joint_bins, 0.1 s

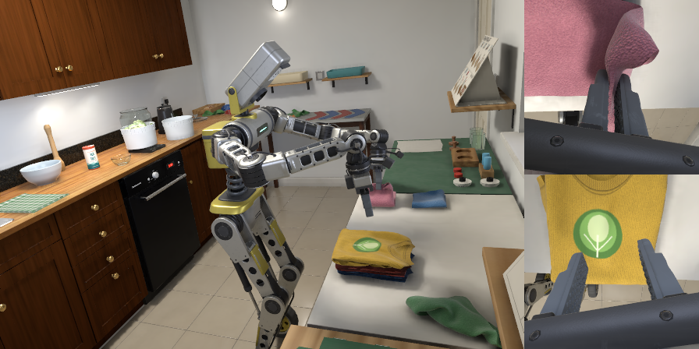R joints 82 51 -73 77 81 -92 10, 547 -333 1002, 13 3 -99, 24 -97 0, 50. L joints 60 31 -59 74 76 -86 33, 528 153 880, -1 -30 -95, -2 -95 30, 8. Torso joints 431. Base. Camera 702 -1428 1501, -38 87 -31, 93 35 -14

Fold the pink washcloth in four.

128 128 128 128 128 128 128 115 124 132 133 125 135 131 119 12 128 128 128 128
